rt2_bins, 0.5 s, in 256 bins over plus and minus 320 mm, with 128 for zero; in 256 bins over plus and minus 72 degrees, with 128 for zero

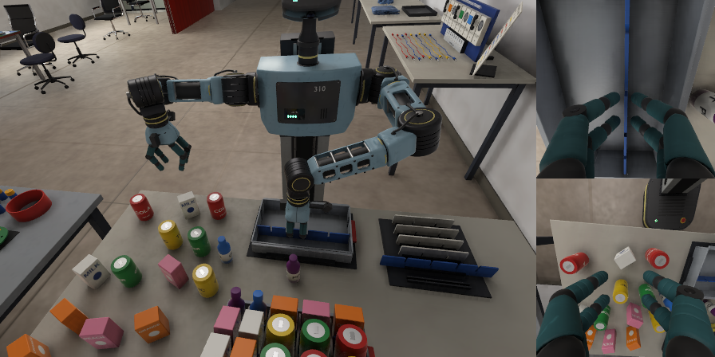R 331 -399 230, 0 0 -100, 0 100 0, 45, tips 19 -30 131, 19 31 131, -19 31 131, -19 -31 131. L 423 -30 47, -2 0 -100, 100 -9 -2, 13, tips 19 15 131, 19 -15 131, -19 -15 131, -19 15 131. Base. Camera 937 -33 703, -75 -11 -66, -9 99 -6

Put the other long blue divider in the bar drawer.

0 128 128 128 128 128 128 152 128 128 128 128 128 128 128 128 128 128 128 128 135 157 142 128 128 128 224 128 128 128 128 128 128 128 128 128 128 128 128 128 128 128
